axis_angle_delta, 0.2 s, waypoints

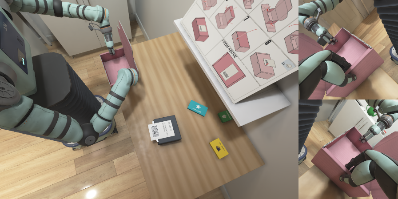R 430 -106 799, -1 -1 -100, 1 100 -1, 3, tips 13 29 104, 18 45 106, 1 46 105. L 429 113 799, 0 -1 -100, 1 100 -1, 4, tips 13 -32 104, 19 -48 105, 4 -49 105. Base. Camera 400 -533 1506, 16 35 -92, 92 -39 1

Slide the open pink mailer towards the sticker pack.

right position: 0.1 -0.4 -0.1; rotation: 0.83 0.36 -0.43 0.2; gripper: 0.0; thumb: 0.4 3.0 -1.6; index: -0.3 -2.2 -1.2; middle: 0.3 -1.0 -0.5
left position: 0.1 -0.3 0.0; rotation: 1.00 0.01 -0.01 0.7; gripper: 0.0; thumb: 0.4 -2.8 -1.5; index: -0.2 2.0 -1.0; middle: 0.0 1.0 -0.5
base: 1.3 -3.4 3.5
